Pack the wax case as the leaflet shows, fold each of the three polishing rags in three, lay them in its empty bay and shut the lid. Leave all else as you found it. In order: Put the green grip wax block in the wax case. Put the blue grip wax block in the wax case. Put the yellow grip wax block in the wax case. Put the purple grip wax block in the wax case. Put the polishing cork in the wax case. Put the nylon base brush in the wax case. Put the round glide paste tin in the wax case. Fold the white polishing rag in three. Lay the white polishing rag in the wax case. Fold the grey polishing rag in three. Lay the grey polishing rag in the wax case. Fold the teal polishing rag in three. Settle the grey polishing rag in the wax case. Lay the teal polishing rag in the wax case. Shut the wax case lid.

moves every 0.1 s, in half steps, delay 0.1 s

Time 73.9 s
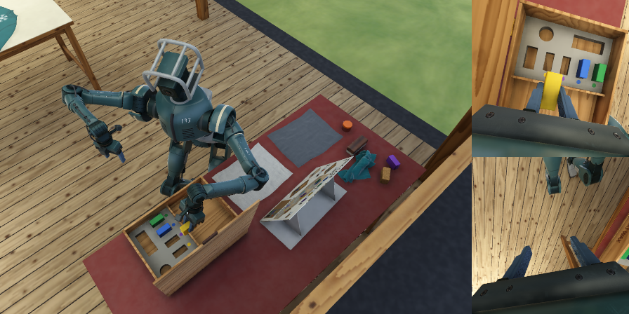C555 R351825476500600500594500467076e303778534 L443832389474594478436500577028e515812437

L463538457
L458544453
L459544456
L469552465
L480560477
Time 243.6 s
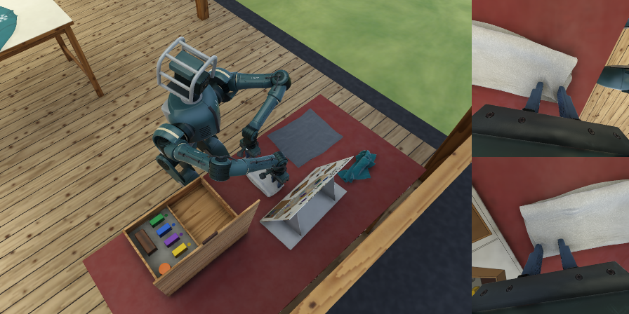C555 R541868463500600501436499577031e478785433 L511869500500600500436501577030e549786558

R500508500 L500504500
R500508500
L500506500
L500506500
hold
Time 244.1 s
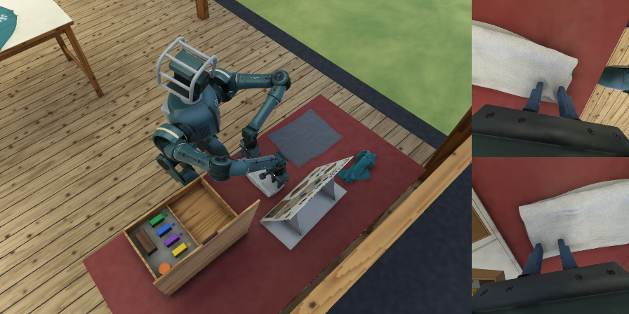C555 R541869463500600501436500577031e478786433 L511870500501600499436501577030e549786558

hold
R498508499500500500495 L501504498500500500497
R497508501 L503506499
R497506501499500502495 L503504497500500500494
R497506503 L503504497
R497508503502500501495 L503506497500500500496
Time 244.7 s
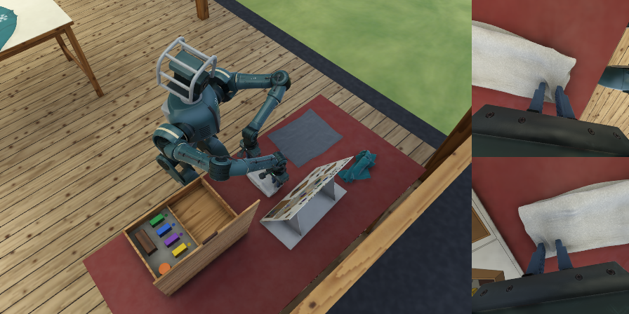C555 R541869463500600500436500577022e478785433 L511870500501600500436500577021e549786558

R495508503502500501500 L503504497
R495506503500500500495 L503504497500500500495
R495506503499500502500 L504506495
R497508503499500502497 L503504497500500500496
R497508503 L503504497
